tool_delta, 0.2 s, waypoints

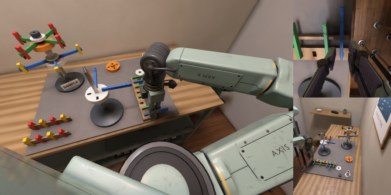R 25 446 275, 0 100 0, 29 0 -96, 24. Base. Camera 538, 0 81 59, 100 0 0

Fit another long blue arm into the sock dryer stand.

R499499523500500500500 B500500500
